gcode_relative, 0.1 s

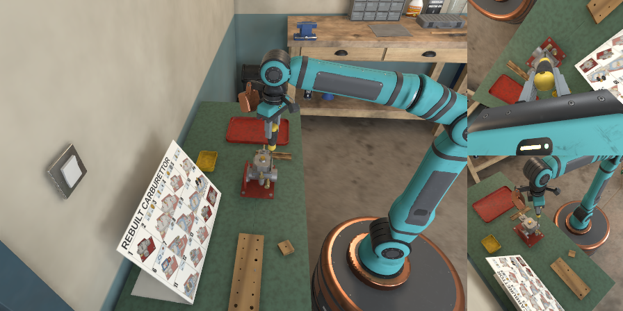R 556 102 288, 0 0 -100, 28 96 0, 31. Camera 338 846 871, 33 -67 -66, -91 -41 -4

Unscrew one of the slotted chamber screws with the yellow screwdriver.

G91 G1 X0.0 Y0.0 Z0.0 A0.0 B0.0 C0.0 S21.6
